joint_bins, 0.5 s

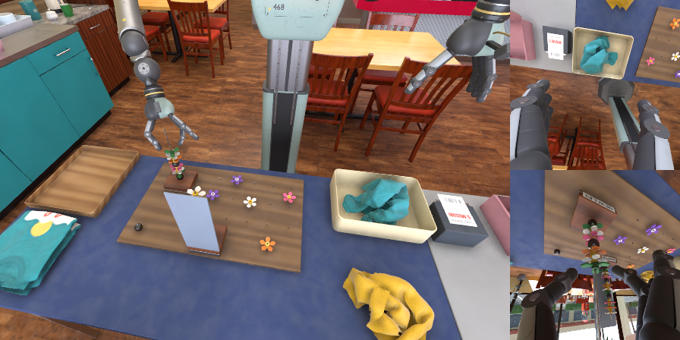R joints 82 93 -114 121 -26 -10 -11, 458 -387 198, 50 27 -82, -45 89 1, 51, tips 0 -36 145, 23 88 140, 0 33 147, -23 89 140. L joints -24 137 23 114 -62 34 -127, 469 354 439, 0 0 -100, 0 -100 0, 126, tips 0 76 145, 23 -74 147, 0 -74 147, -23 -74 147. Torso joints 886. Base. Camera 1045 -38 718, -69 -7 -72, -10 99 0

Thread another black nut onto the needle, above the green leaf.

143 137 129 89 108 167 112 115 128 128 128 128 136 122 128 128 128 128 133 125 127 129 128 126 128 129 127 255 128 128 128 128 128 128 128 128 128 128 128 128 127 128 128 128
